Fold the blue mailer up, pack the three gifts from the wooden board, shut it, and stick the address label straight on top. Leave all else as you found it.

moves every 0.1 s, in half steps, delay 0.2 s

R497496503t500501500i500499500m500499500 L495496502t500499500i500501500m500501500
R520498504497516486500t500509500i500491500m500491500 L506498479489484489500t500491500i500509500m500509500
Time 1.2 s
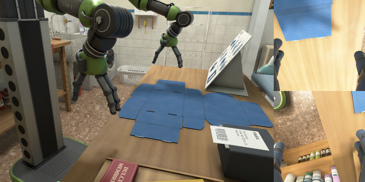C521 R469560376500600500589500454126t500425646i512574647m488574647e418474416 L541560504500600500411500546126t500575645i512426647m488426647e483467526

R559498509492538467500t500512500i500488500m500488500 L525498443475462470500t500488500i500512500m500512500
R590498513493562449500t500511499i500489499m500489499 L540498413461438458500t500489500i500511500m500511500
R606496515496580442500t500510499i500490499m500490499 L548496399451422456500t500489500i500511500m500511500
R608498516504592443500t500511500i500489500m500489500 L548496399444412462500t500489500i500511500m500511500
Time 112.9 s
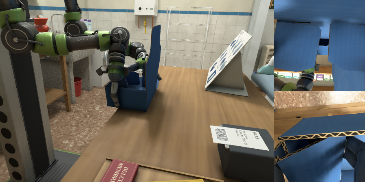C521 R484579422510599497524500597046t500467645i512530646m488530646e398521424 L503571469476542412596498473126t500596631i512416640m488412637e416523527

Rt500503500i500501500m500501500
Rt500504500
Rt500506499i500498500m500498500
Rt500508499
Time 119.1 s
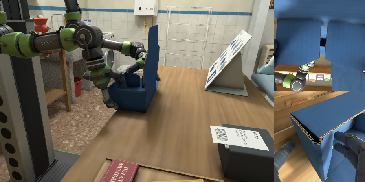C521 R484570418547575546520440578068t500449646i512534647m488534647e376523421 L504570468476542412596498473126t500590636i512421644m488421643e417523527

Rt500504500i500498500m500498500
Rt500510498i500491498m500490498
R498498499t500519496i500484497m500484497 Li500533509m500512505
Rt500519496i500482496m500483496
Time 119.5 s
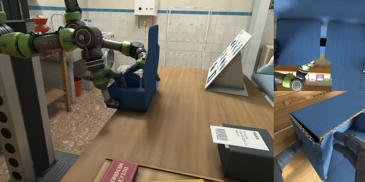C521 R484570418548575546520440578055t500461646i512533647m488533647e376523421 L504570468476542412596498473126t500590636i512421644m488421643e417523527

R499500502497498501500t500501501i500506501m500508502
R503510508473496513500i500513502m500514503
R507520514446494526500i500515502m500515502
R508522516437492533500t500499501i500506500m500505500
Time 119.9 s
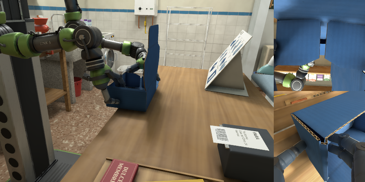C521 R484570418547576545520441578037t500468644i512522645m488522645e376523421 L504570468476542413596498473126t500589636i512421644m488420643e417523527

R509520515446492536500i500496500m500495500
R506516511460492535500i500495500m500495500 Li500535509m500512505
R504514506469494535500i500501500m500495500
R501514503473496528500i500502500m500494500
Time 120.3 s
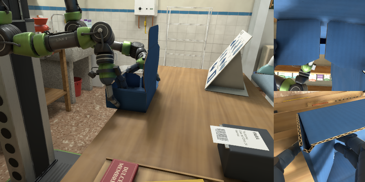C521 R485574419531593520524472593053t500464646i512535647m488533647e386523421 L504570468476542412596498473126t500589636i512421644m488420643e417523527

R501512498476498521500t500506498i500496499m500496499
R498510495482500512500t500510498i500491499m500493499
R495508491487500505500t500509498m500493498
R496506490492500503500t500509498i500492499m500490498 Lm500511504
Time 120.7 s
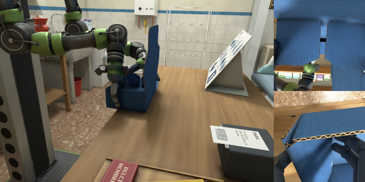C521 R485577420513599504524493597049t500465646i512533647m488529647e397522423 L504570468476542413596498473126t500589636i512421644m488420643e417523527

R496506490t500509498i500491498m500489497
R496502490t500508498i500490498m500489497
R497500492t500508499i500491498m500489498
R498500495t500508499i500492499m500490498
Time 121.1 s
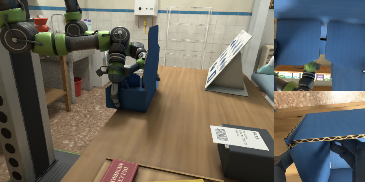C521 R485578418510599497524500597034t500474644i512526646m488524646e398521423 L504570468476542413596498472126t500589636i512421644m488420643e417523527

Rt500508499i500492499m500490498
Rt500509498i500492499m500490498
Rt500510497i500493498m500490497 Li500536509m500510504
Rt500512497i500492498m500490498
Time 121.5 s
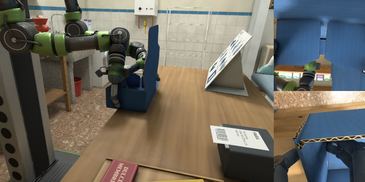C521 R485579417510600497524500597021t500480643i512518645m488517645e398522423 L504570468476542413596498472126t500589636i512421644m488420643e417523527

Rt500513496m500490497
Rt500513496i500492498m500489497
Rt500514495i500491497m500488496
Rt500515494i500490496m500487495
